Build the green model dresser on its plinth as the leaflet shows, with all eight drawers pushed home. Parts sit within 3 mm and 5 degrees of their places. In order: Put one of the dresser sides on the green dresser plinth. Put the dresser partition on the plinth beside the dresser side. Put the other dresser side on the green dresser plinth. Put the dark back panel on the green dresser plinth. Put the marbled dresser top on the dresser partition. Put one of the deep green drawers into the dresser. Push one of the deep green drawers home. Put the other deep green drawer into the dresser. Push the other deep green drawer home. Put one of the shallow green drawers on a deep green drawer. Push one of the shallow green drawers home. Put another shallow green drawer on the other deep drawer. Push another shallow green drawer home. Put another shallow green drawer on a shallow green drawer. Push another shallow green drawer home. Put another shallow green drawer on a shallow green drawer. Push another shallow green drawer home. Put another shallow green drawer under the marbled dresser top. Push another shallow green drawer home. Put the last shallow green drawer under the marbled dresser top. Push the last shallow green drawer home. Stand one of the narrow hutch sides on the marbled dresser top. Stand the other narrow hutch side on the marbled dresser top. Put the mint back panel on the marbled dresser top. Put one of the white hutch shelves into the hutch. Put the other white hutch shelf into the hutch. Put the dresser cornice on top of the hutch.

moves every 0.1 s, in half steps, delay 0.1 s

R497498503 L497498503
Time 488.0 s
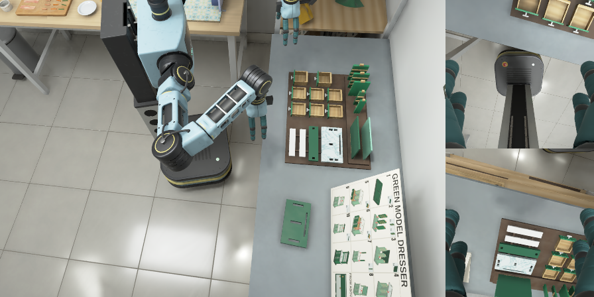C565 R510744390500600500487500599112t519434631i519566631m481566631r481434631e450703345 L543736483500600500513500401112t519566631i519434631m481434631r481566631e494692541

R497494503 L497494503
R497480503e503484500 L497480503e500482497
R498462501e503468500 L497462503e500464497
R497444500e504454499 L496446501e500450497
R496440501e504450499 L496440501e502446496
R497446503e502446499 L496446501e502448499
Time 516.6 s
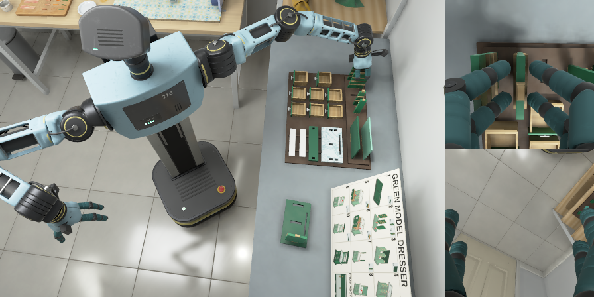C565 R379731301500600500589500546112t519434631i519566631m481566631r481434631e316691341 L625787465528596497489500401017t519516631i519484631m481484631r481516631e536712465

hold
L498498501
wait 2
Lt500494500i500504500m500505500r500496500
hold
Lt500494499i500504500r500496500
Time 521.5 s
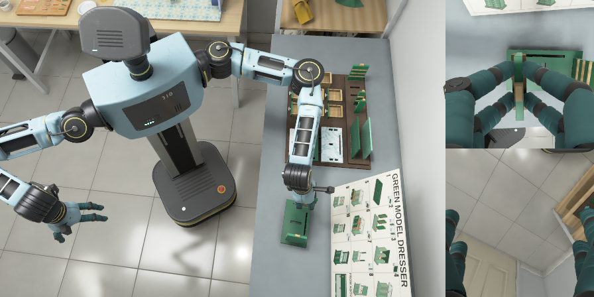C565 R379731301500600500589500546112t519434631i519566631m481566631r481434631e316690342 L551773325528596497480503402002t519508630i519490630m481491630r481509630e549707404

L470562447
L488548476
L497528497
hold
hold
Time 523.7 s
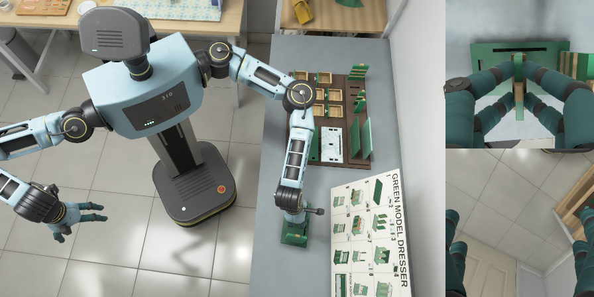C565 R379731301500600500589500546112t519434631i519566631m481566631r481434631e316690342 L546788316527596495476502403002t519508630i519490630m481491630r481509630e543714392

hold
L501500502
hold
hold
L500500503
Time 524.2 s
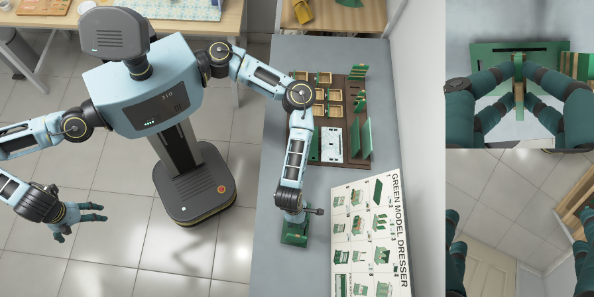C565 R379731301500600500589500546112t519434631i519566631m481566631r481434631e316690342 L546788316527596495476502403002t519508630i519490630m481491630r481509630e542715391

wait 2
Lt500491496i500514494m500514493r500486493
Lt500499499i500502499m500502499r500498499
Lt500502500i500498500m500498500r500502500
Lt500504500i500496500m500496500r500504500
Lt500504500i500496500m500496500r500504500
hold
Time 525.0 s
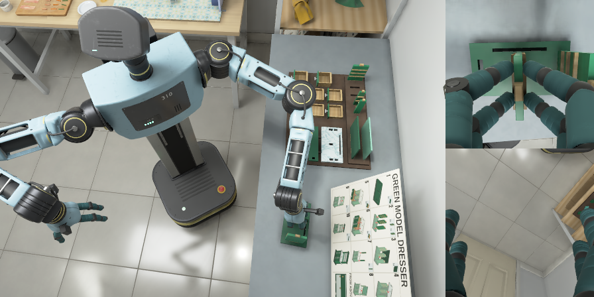C565 R379731301500600500589500546112t519434631i519566631m481566631r481434631e316690342 L546788316527596495476502403008t519511630i519486631m481488631r481512630e542715391

Lt500503500i500499500m500497500r500502500
Lt500503500r500502500
L500494503i500499500
L500484503t500502500
L500468503t500501501r500501501
L500448503
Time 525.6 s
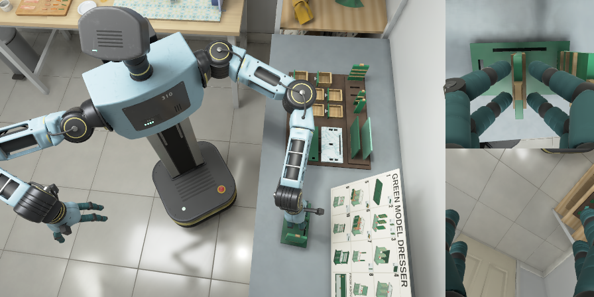C565 R379731301500600500589500546112t519434631i519566631m481566631r481434631e316690342 L546787316527596495476502403016t519516630i519484631m481484631r481516630e543714392

L500436503m500499500
L501436502
L500450503
L501468502
hold
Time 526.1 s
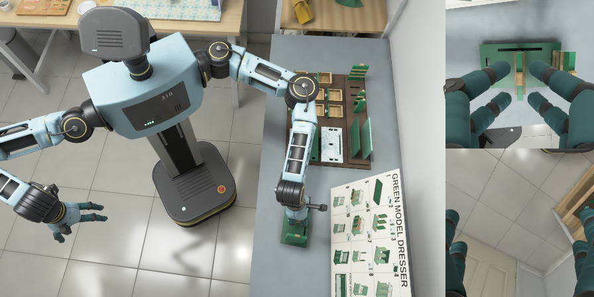C565 R379731301500600500589500546112t519434631i519566631m481566631r481434631e316690342 L546775316527596495476502403017t519516631i519483631m481483631r481516631e544710393

hold
hold
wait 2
L510498523
L522496547
L538494578498498501500
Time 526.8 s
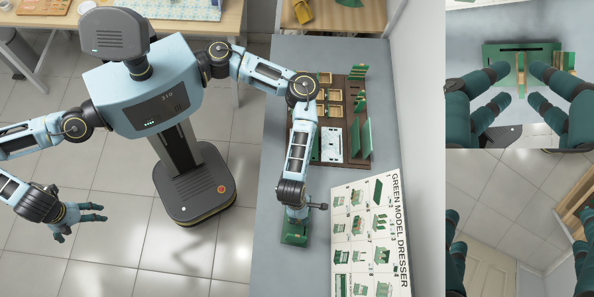C565 R379731301500600500589500546112t519434631i519566631m481566631r481434631e316690342 L547774317527596495476502403017t519516631i519483631m481483631r481516631e544709394

L549494603
L556492618500496500500
L560492622500496500500
L560492622
L560494622
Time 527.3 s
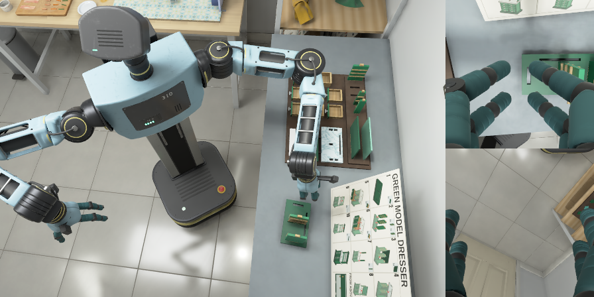C565 R379731301500600500589500546112t519434631i519566631m481566631r481434631e316690342 L558773339527596494477501403017t519516631i519483631m481483631r481516631e550708414

L559494624503496500500
L559494624
L558494622500496500500
L559496621
L559496621500496500500
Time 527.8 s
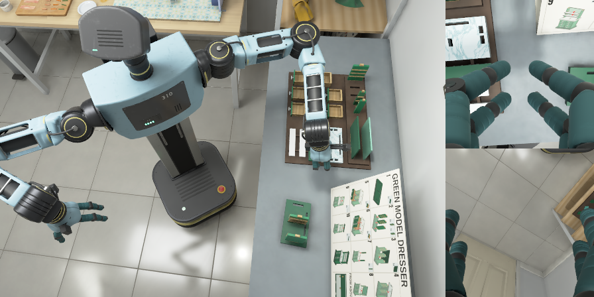C565 R379731301500600500589500546112t519434631i519566631m481566631r481434631e316690342 L570771364527596495479500402017t519516631i519483631m481483631r481516631e549705440

L559498621
L558498622
L558498622502498499500e454492579
L558498622502496499500e455496570
L558498622e454496560
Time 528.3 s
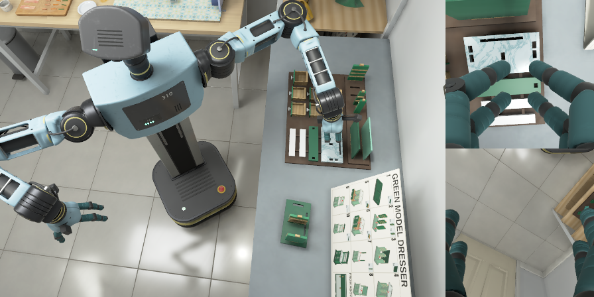C565 R379731301500600500589500546112t519434631i519566631m481566631r481434631e316690342 L583771390527596495481501402017t519516631i519483631m481483631r481516631e540702460

L558500622500496500500e456496553
L558500622e458496547
L558498622500496500500e460500542
L559498621
L558498619
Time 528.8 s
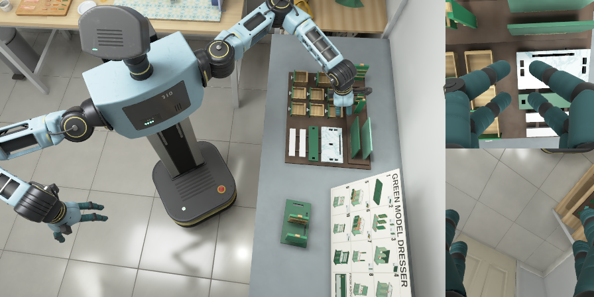C565 R379731301500600500589500546112t519434631i519566631m481566631r481434631e316690341 L596771415527596496483500401017t519516631i519483631m481483631r481516631e531702472

L556500621500496500500
L556498621
L558498622e489506509
L558498622500496497500e498512504
L558498619e505514496
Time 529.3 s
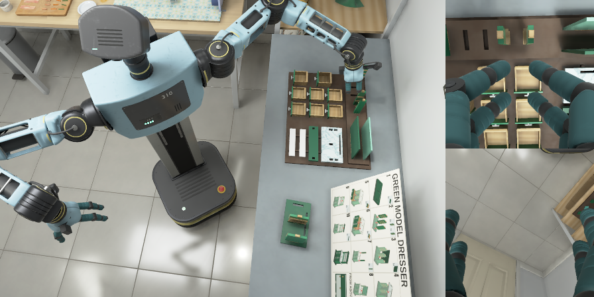C565 R379731301500600500589500546112t519434631i519566631m481566631r481434631e316690342 L609771441527596496485500401017t519516631i519483631m481483631r481516631e527702475

L558498619e515512487
L558498619502498499500e527514477
L556498618502496499500
L553502610
L541514584
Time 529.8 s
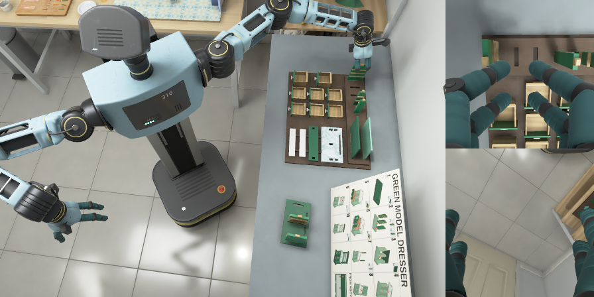C565 R379731301500600500589500546112t519434631i519566631m481566631r481434631e316690342 L621771466527596496487499401017t519516631i519483631m481483631r481516631e530705472

L526524552
L512520524
hold
hold
L499500498
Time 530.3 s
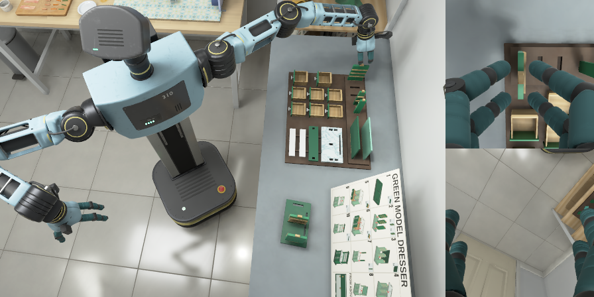C565 R379731301500600500589500546112t519434631i519566631m481566631r481434631e316690341 L626775475527596497488500401017t519516631i519483631m481483631r481516631e537707465

hold
hold
hold
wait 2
L496496498
L495496497
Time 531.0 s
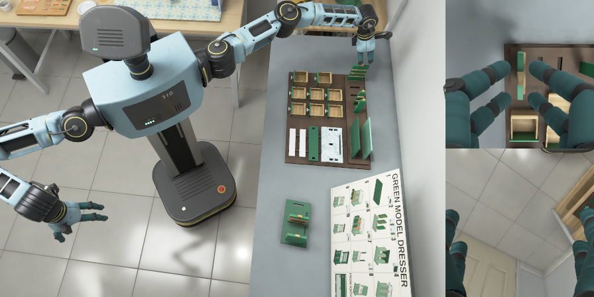C565 R379731301500600500589500546112t519434631i519566631m481566631r481434631e316690341 L626775475528596497488500401017t519516631i519483631m481483631r481516631e537707465

hold
hold
hold
L498518501
L498536501
L498548501
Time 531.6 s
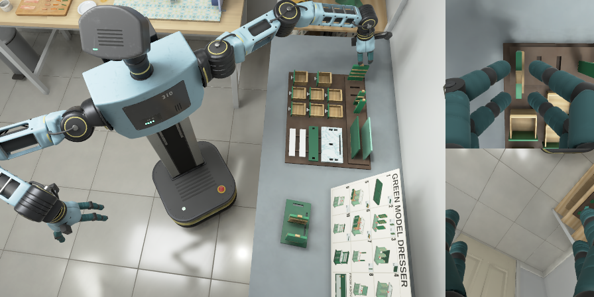C565 R379731301500600500589500546112t519434631i519566631m481566631r481434631e316690341 L626775475528596497488500401017t519516631i519483631m481483631r481516631e536707465

L500548500
L498544501
L498538501
L498524501
hold
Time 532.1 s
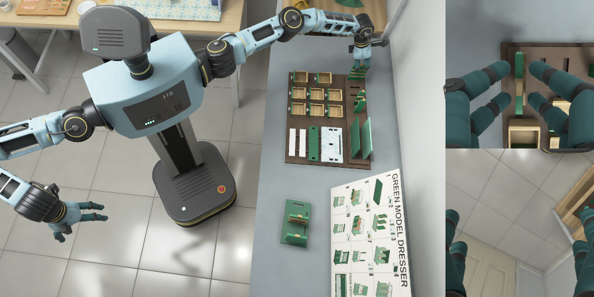C565 R379731301500600500589500546112t519434631i519566631m481566631r481434631e316690341 L626786475528596497488500401017t519516631i519483631m481483631r481516631e539710461

hold
hold
hold
Lt500495500i500504501m500504501r500494500
hold
Lt500495500i500505500m500505500r500494500
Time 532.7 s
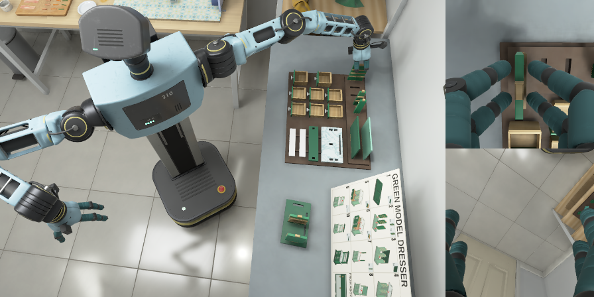C565 R379731301500600500589500546112t519434631i519566631m481566631r481434631e316690341 L626787475528596497488500401013t519514631i519485631m481485631r481514631e539711460

Lt500495500i500506500m500506500r500494500
Lt500495500i500506500m500506500r500494500
Lt500499499i500502499m500502499r500498499
Lt500494497i500510495m500510495r500489495
Lt500488494i500519490m500519490r500481490
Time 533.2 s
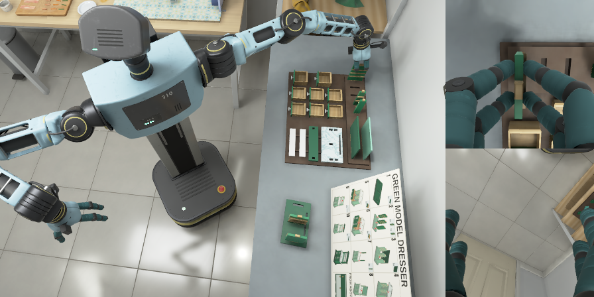C565 R379731301500600500589500546112t519434631i519566631m481566631r481434631e316690341 L626787475527596497488500401005t519510631i519489632m481488632r481510632e539711460

Lt500484492i500524487m500524487r500476486
hold
L497488500
L496468498t500486493
L490440488498500501500
L482408473e462468554
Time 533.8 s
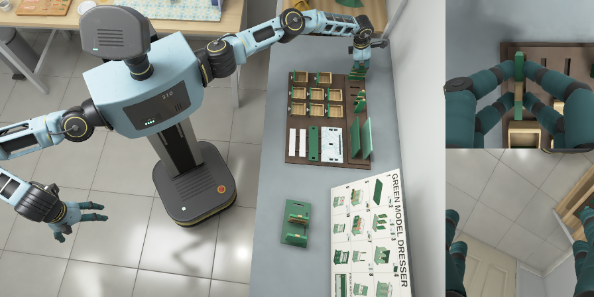C565 R379731301500600500589500546112t519434631i519566631m481566631r481434631e316690341 L626786475527596497488500401002t519508630i519490631m481490631r481508631e539710461

L475384458
L470372447
L463382432502500499500
L453402414502502499500
L444430398e464482531
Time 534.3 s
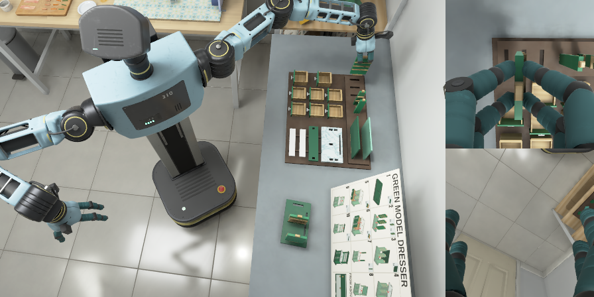C565 R379731301500600500589500546112t519434631i519566631m481566631r481434631e316691341 L621764466527596497488500401002t519508630i519490631m481490631r481508631e530702472

L438458385
L434480377498502501500
L431494374498504501500
L430498373
L430500373e506496495
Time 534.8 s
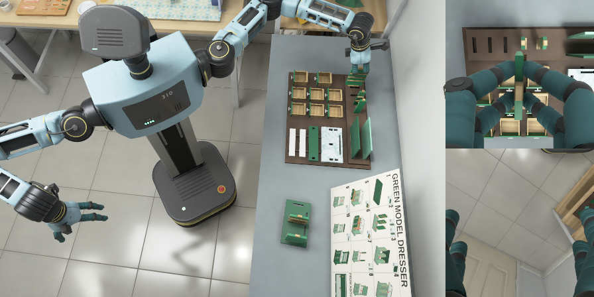C565 R379731301500600500589500546112t519434631i519566631m481566631r481434631e316690341 L609755443528596497487501401002t519508630i519490631m481490631r481508631e524699477

L430500373498504501500e518500484
Re500502500 L429502374e526506481
L429500374e533504471
L431500374e538504467
L431500374500504503500e547506454
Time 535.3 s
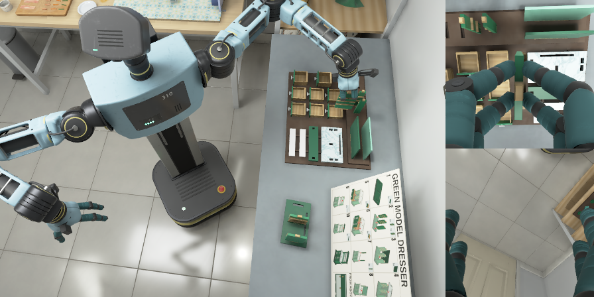C565 R379731301500600500589500546112t519434631i519566631m481566631r481434631e316691341 L594754416529596497485501401002t519508630i519490631m481490631r481508631e527698475

L431500374e551510448
L430502376498504501500e554516437
L431504377498504501500
L433510379
L433516379
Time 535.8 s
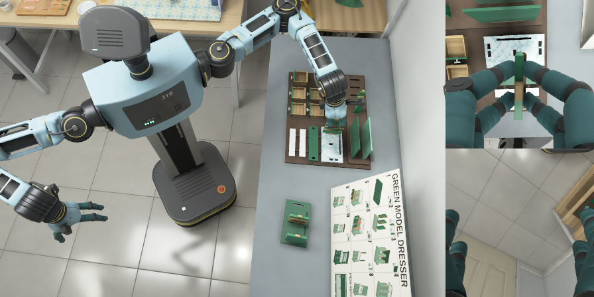C565 R379731301500600500589500546112t519434631i519566631m481566631r481434631e316690341 L580755389528596496483501402002t519508630i519490631m481490631r481508631e538700463

L434528380500502500500
L435538382500504500500
L436548386
L438552388
L437556390497502500500
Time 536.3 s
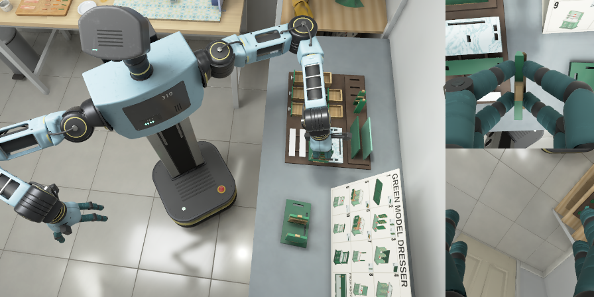C565 R379731301500600500589500546112t519434631i519566631m481566631r481434631e316690342 L567761364527596497481502402002t519508630i519490631m481490631r481508631e548705442

L439558389
L440560391497504500500
L441562392i500523487m500524486
L451560413
L469560445e488522437
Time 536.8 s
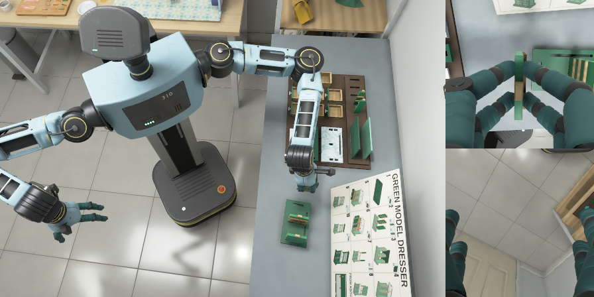C565 R379731301500600500589500546112t519434631i519566631m481566631r481434631e316690342 L554774340527596496479502402002t519508630i519490631m481490631r481508631e550712417

L485546476
L496528495
hold
hold
hold
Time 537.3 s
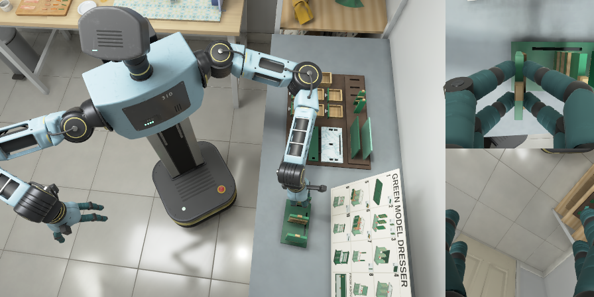C565 R379731301500600500589500546112t519434631i519566631m481566631r481434631e316690342 L549783332527596495479501402002t519508630i519490631m481490631r481508631e549716409

hold
hold
hold
L501500504
hold
hold
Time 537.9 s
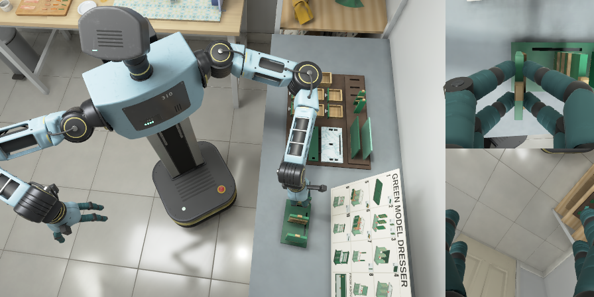C565 R379731301500600500589500546112t519434631i519566631m481566631r481434631e316690342 L550783332527596495479501402002t519508630i519490631m481490631r481508631e549716409

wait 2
L501500502498500501500
L501502502495498504500
L501506502
L501510502
L500512503
